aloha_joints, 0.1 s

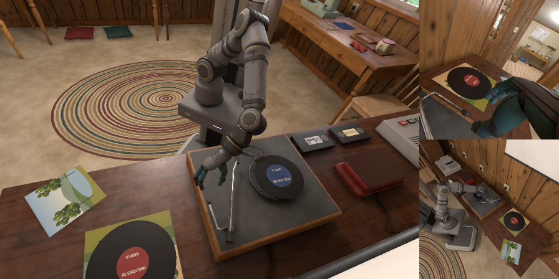R joints -75 30 -42 100 145 -41 -63, 509 233 174, 31 16 -94, 68 -72 10, 44, tips 13 11 104, 18 67 105, 3 68 105. Torso joints 454. Camera 800 314 718, -62 -23 -75, -45 89 10
[-1.316, 0.516, -0.737, 1.753, 2.530, -0.718, -1.108, 0.54, 0.013, 0.011, 0.104, 0.018, 0.067, 0.105, 0.003, 0.068, 0.105, 0.454]

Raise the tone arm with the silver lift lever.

[-1.294, 0.526, -0.723, 1.743, 2.543, -0.711, -1.127, 0.55, 0.013, 0.011, 0.104, 0.018, 0.067, 0.105, 0.003, 0.068, 0.105, 0.454]
